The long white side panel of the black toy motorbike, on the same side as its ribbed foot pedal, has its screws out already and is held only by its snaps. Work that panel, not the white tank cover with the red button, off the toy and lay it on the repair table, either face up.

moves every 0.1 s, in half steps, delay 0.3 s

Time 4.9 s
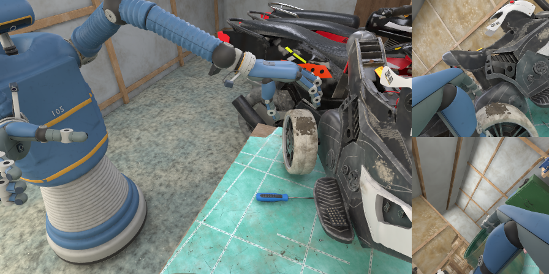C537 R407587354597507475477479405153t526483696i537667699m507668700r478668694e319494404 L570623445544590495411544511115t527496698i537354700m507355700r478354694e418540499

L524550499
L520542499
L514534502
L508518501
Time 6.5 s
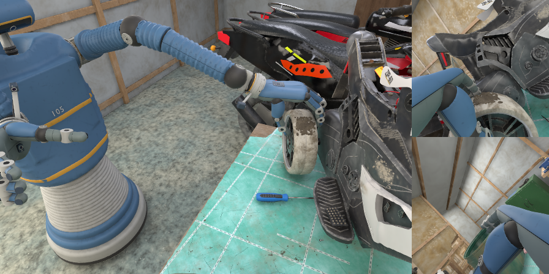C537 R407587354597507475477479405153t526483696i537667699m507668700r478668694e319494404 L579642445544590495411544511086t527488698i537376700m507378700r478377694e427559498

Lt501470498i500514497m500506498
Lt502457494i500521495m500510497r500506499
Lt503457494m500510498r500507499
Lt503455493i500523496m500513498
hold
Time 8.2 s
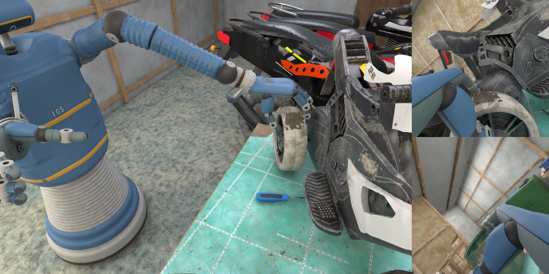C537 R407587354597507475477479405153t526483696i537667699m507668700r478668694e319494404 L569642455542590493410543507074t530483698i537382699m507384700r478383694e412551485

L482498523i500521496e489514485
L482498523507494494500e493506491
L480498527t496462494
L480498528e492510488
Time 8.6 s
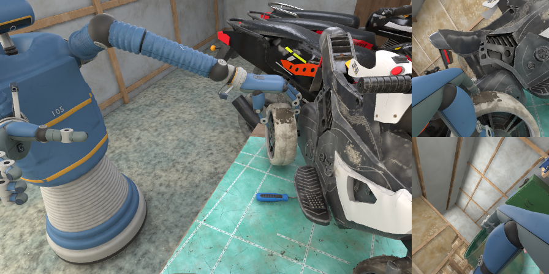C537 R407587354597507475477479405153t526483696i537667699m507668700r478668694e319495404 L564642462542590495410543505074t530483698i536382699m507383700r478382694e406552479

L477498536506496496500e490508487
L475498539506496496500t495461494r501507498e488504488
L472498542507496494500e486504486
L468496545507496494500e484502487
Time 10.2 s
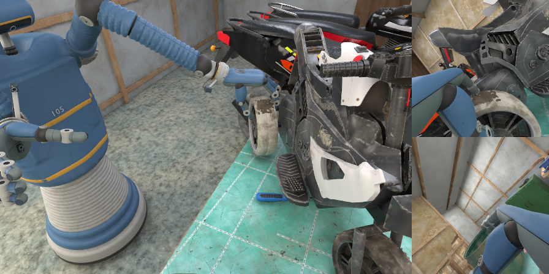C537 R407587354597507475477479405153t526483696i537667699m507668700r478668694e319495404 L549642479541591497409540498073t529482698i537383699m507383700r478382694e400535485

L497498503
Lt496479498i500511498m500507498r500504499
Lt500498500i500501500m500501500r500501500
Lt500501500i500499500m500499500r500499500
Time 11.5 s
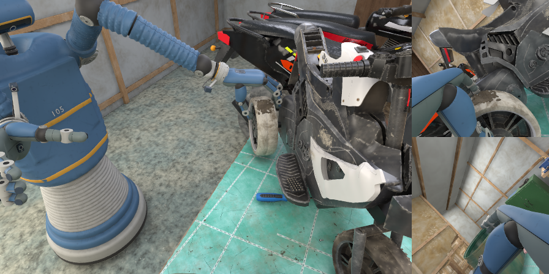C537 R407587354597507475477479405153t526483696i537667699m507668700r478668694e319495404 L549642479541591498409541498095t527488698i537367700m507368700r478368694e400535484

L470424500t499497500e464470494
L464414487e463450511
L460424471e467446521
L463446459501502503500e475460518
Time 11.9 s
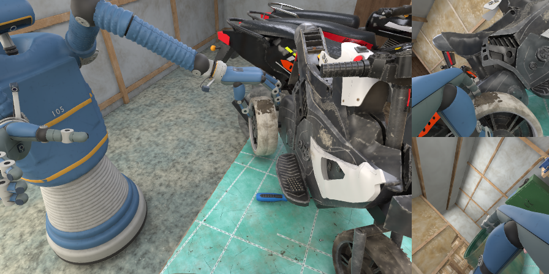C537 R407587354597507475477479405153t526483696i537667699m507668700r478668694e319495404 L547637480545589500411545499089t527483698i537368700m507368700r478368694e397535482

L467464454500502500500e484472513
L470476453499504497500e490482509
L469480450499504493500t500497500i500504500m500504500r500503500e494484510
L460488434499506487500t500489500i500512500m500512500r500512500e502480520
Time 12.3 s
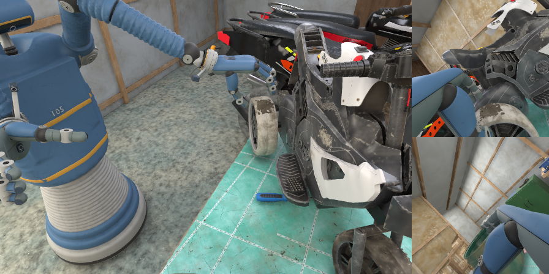C537 R407587354597507475477479405153t526483696i537667699m507668700r478668694e319495404 L540624474546589500411546499088t526482698i537368700m507368700r478368694e388524484

L451494415497508477500t500488500i500512500m500512500r500512500e517482531
L444508399495512470500t500489500i500512500m500512500r500512500e537496531
L447522394497514466500t500498500i500505500m500505500r500505500e555518523
L453538394496514468500t500498500i500504500m500503500r500503500e578544515
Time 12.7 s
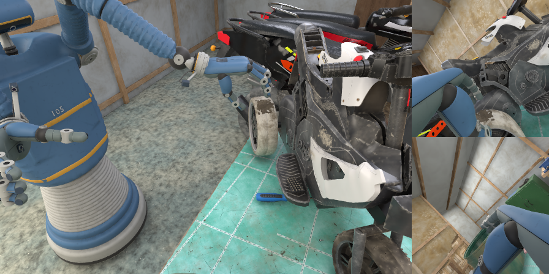C537 R407587354597507475477479405153t526483696i537667699m507668700r478668694e319495404 L534621462553585499415553501074t526475698i537376700m507376700r478375694e384519487

L460552399494514467500t500497500m500501500e595568507
L468568405492516466500t500499500i500501500e610598502
L478578413493518465500t501493499i500505499m500503499e614628495
L492588425494516463500t500498500i501500500m500501500e595654474
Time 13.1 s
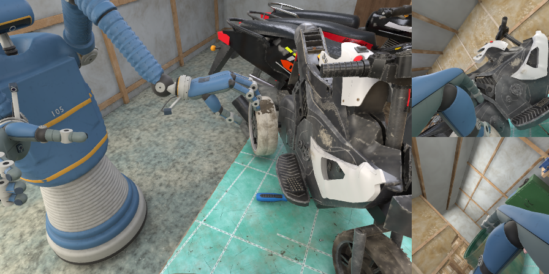C537 R407587354597507475477479405153t526483696i537667699m507668700r478668694e319495404 L525625442571570494430571506059t526469698i537384700m507384700r478383694e390520489

L504592437492516462500i500499500e570672457
L518590451493516465500m500499500
L531586463494516467500
L541576469495516470500e552672500
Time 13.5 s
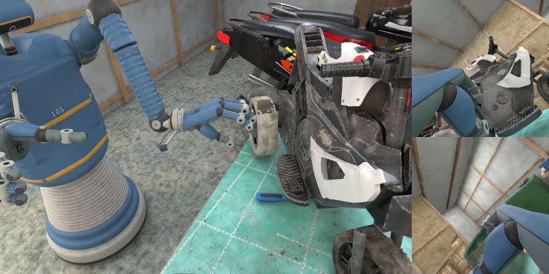C537 R407587354597507475477479405153t526483696i537667699m507668700r478668694e319494404 L523640424586548485453588509053t527465698i537386699m507385700r478384694e410548484

L553566472496512479500e563658530
L560554480496508488500e561636545
Re518504492 L560538486e541606537
L547522491499506497500
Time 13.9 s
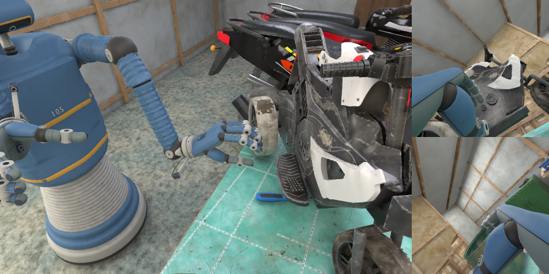C537 R407587354597507475477479405153t526483696i537667699m507668700r478668694e319495404 L531655417593530478471595510055t526465698i537385699m507385699r478384694e418578482

L523510497
L506500500
hold
hold
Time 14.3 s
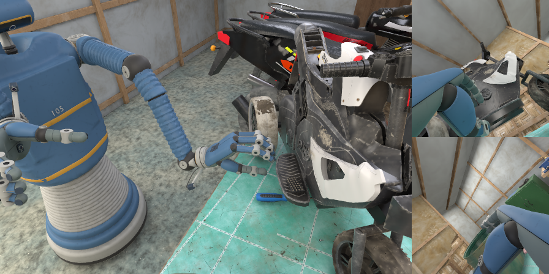C537 R407587354597507475477479405153t526483696i537667699m507668700r478668694e320494404 L540660414593528477474596509055t526465698i537385699m507385699r478384694e423591486

hold
L499498502
hold
L498496504
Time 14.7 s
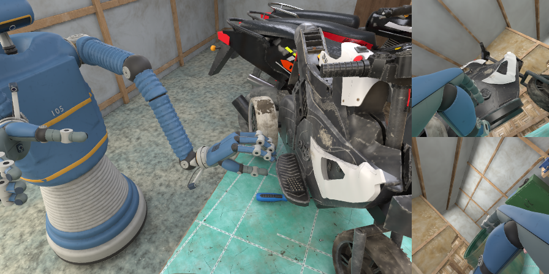C537 R407587354597507475477479405153t526483696i537667699m507668700r478668694e320494404 L540660414593528475474596510055t526465698i537385699m507385699r478384694e424591487

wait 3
L518500494498500504500
L538506486497500507500
L553512483497502507500
L551514482
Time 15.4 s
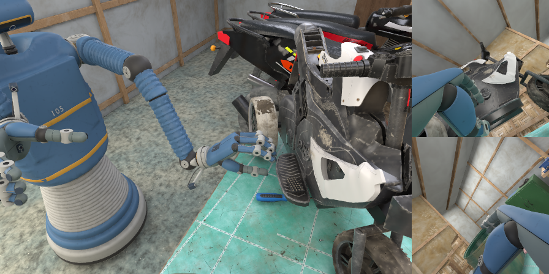C537 R407587354597507475477479405153t526483696i537667699m507668700r478668694e320494404 L541660413593528475473596510055t526465698i537385699m507385699r478384694e424592487

L544512488497502501500
L534508490
L519502497t500491500i500507500m500508500r500509500
Lt500487500i500511500m500511500r500512500
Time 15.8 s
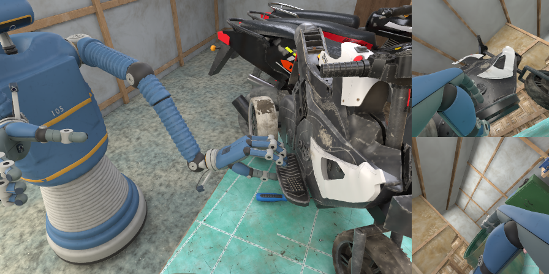C537 R407587354597507475477479405153t526483696i537667699m507668700r478668694e320494404 L551664410592531475470595509055t526465698i537385699m507385699r478384694e425599489

L498494504t500488500i500511500m500512500r500513500
Lt500489500i500511500m500512500r500513500
Lt500502500i500511500m500512500r500511500
Lt500498499i500500499m500499500r500502500
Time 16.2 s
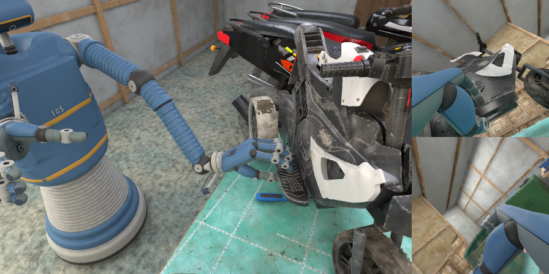C537 R407587354597507475477479405153t526483696i537667699m507668700r478668694e320494404 L554665408591531474470595508036t526456698i537394699m507394699r478393694e424607490

Lt501486496i500502498m500498499
Lt503470491i500509496m500502497
L498494504500500500500t504462486i500517494m500508496
hold
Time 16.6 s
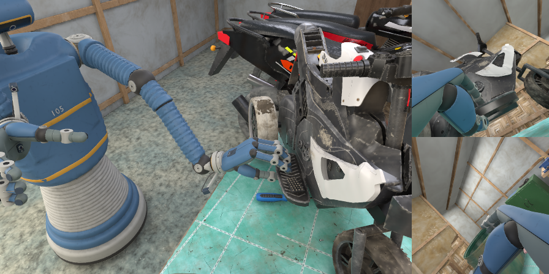C537 R407587354597507475477479405153t526483696i537667699m507668700r478668694e320494404 L554665408591531474470595508025t527452698i537401698m507401699r478402694e424607490

Lt504465487i499518494m501510497r500503500
L497486503
hold
Lt504464486r500507498
hold
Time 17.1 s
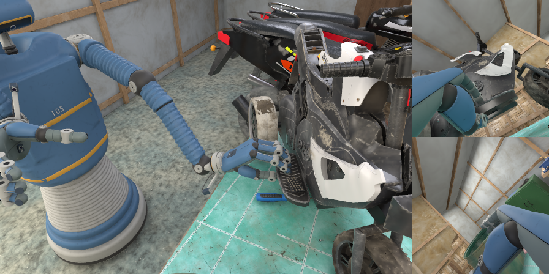C537 R407587354597507475477479405153t526483696i537667699m507668700r478668694e320494404 L554666408591531474470595508018t527447697i537404698m507403698r478402694e424608490

Lr500503499
Ri498500500m500489500r500498500 Lt504463486r500501499
Ri495500500m500459492r500469500
Ri492500499m501421463r501419478
Ri492500499m503420430r503404432 Lm500507497r501504498
Rm504453439r503439419
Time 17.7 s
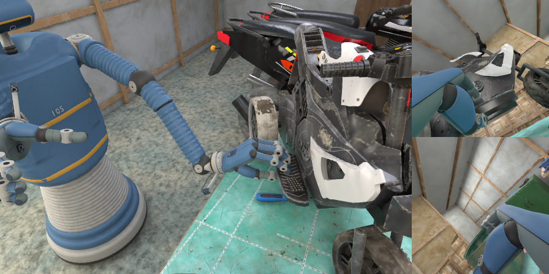C537 R407587354597507475477479405153t526483696i537667698m507665700r478668694e320494404 L554665408592531474470595509018t527448697i536405698m508404698r478404694e424607490

Rm502485467r503482442
Rm501496489r501498482
Rm500499492r500500494
R501496503501500498500t500504501i500495501r500500497 L497490507
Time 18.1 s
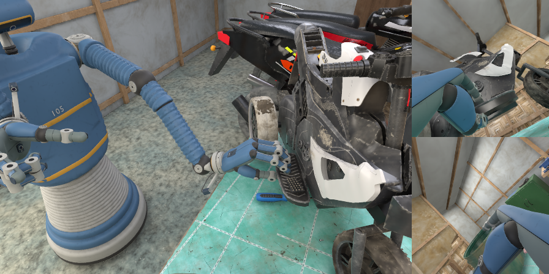C537 R407587354597507476477480405109t526483696i527663699m510573634r481565629e320494404 L554665408592531474470595508018t527448697i536405698m507404698r478405693e424607490

R519496497510500498500t500512502i500487501 L497490523499504502500
R542496493519498495500 L498490542499506502500
R564500496525498493500t500514500i500494498 L498490562499508502500
R576508505526498494500t500511500i500492499 L498490568499510502500r500501500
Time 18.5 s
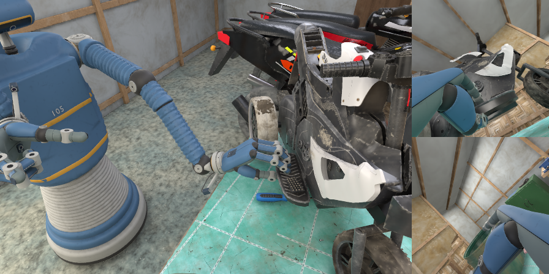C537 R408587354597507475477480405102t527485697i527657701m510570620r482564607e319494403 L554665409591531474470595508018t527448697i536405698m507404698r478405693e425606490

R581518514526498494500t499510500i499488500 L496490568499512502500
R580522520524498495500t500512500i500487500 L492490566499512502500
R577526523523496497500t500511500i500487500e537532483 L486490559499512502500
R575528527521496496500t500510500i500488500e540534488 L479490550499512502500
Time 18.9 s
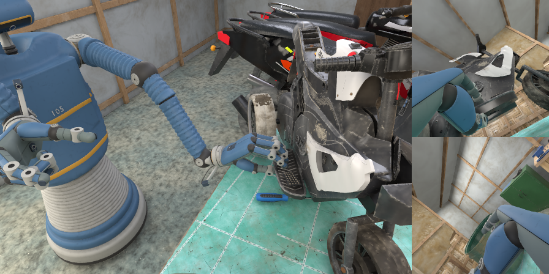C537 R418588353597506477477494403081t527501698i527647699m510570620r482564607e318495399 L554665417590531469471595510018t527449697i536405698m507404698r478406692e428599493

R573528528519496497500t500510500i500488496e544538488 L471490538499512502500
R573530528519496497500t500509500i501488489e551540486 L466490529500512500500
R573530528519498497500t500509499i503488481e553540487 L464490524500512500500
R573532528519496497500t501509494i502496491e555544488 L463490521499512502500t502462485r500502500
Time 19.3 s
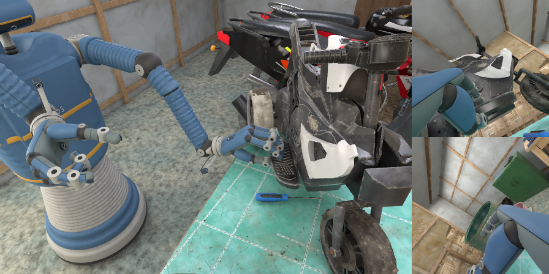C537 R434593356598505479478510403060t527514698i527630700m510570620r482564607e324500396 L552665428587531462472595512018t527449697i536405698m507404698r478405693e432592498

R572532530517496496500t501510488i501498493e554546490 L462490519501512503500
R572532530517496496500t502509483 L464490520501512503500
R572532530516498498500t501504491 L464490520501514503500
R571532532516498498500t501503494 L465490518499514502500r500500501
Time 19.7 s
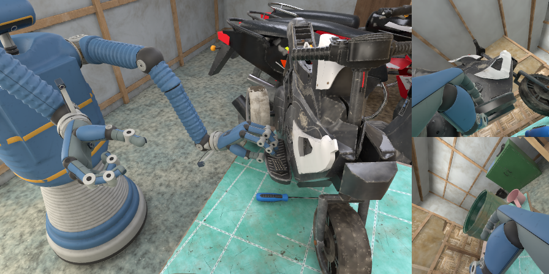C537 R450600362598504480480524405038t527528695i529615684m510570620r482564607e334508395 L547665433584530455473595514018t527449698i536406698m507405698r478406693e434587501

R571532532516496498500t500502502i501496499m500500498r500500498 L468490515499512502500
R572532530517496496500t500500499i500500499m501500500r500501500 L471490512501510503500t503461485m500505499r500499500
R571532527517496496500t500501499i500499499r500501500 L481490505501502503500r500498500
R572532530517496496500t500501496i499502500m500500501r500500501 L487490499501494503500
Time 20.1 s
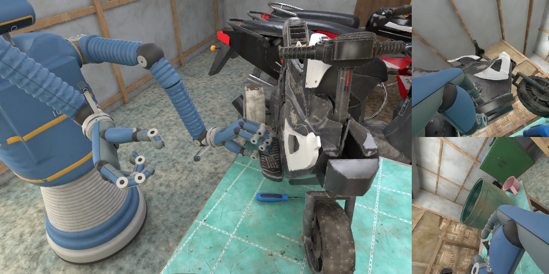C537 R463606367598504481481533407030t529535682i530613680m510570620r482564607e341513395 L542665437581530450474595516018t527449698i536406697m507405697r478406693e434584502

R572532530516496498500t500501497i500501501 L494490493501490503500i501514495r500504498
R573530528516496498500 L495490491502488501500
R574530526517496496500 L496490494
R574530526517496496500
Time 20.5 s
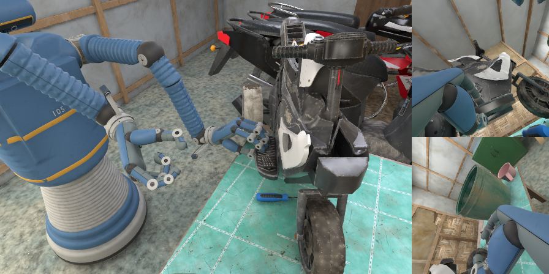C537 R480613373598502482483544412028t529537680i530613680m511570620r482565607e351524395 L540665438581530450474595515018t526449698i536406697m507405698r478404694e434583502

R575528527517496496500 L496492498501500503500
R574526524517496496500
R576526521519496495500
R576524521519496495500
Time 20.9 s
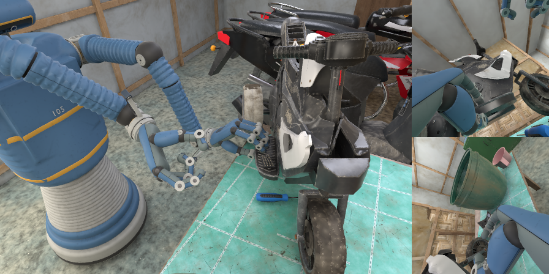C537 R495619378599502484485554417028t529537678i530613680m511570620r482565607e359535396 L540665438584530454474595514018t527449698i537406697m507405698r478406693e433583501

R576520516517496496500
R570516514514496497500
R562510508510496498500
R554506505
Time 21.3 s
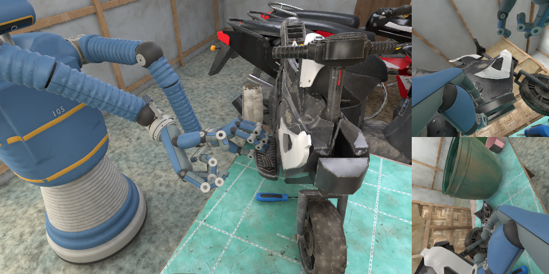C537 R510624382599500485488564424028t529537678i530613680m511570620r482565607e365546397 L540665438584530454473595514018t527449698i537406697m507405698r478406693e434583501

R545502501
R537500500
R519498501
hold
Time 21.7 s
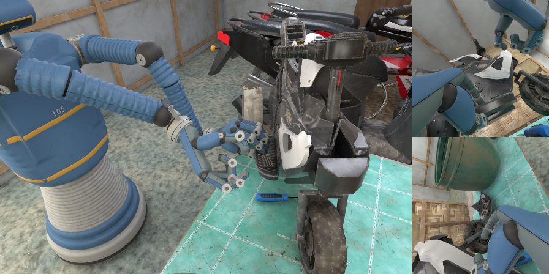C537 R522627383599499485490568428028t529537678i530613680m511570620r482565607e369553399 L540665438584530454473595514018t527449698i537406697m507405698r478406693e434583501

hold
R496494500500500500500
hold
hold
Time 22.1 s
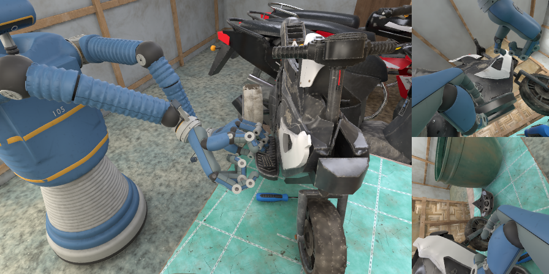C537 R527628383599500486490568428028t529537678i530613680m511570620r482565607e371558401 L540665438584530454473595514018t527449698i537406697m507405698r478406693e434583501

R511498500500498500500
R529496499500496500500
R540496497500494500500
R539496499500494500500
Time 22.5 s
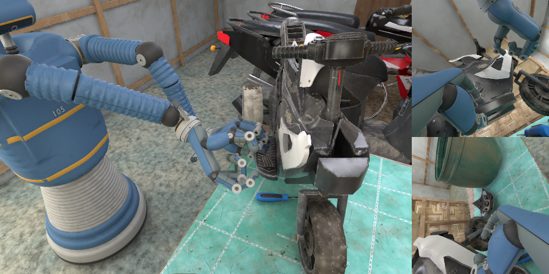C537 R527627383599500486490568428028t529537678i530613680m511570620r482565607e371558401 L540665438584530454473595514018t527449698i537406697m507405698r478406693e434583501

R536496497500492500500
R536496497500492500500
R536494496500492500500
R535496499
